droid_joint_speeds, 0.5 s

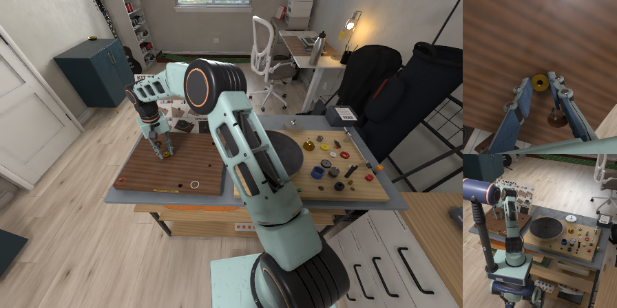R joints -19 52 26 68 -23 65 21, 551 340 78, 0 0 -100, -43 90 0, 31. Torso joints 355. Base. Camera -2 124 639, 66 -9 -74, -14 -99 0

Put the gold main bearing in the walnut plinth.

[0.00, 0.03, -0.01, -0.01, 0.00, -0.02, 0.00, 0.85, 0.000, 0.000, 0.000, 0.000]
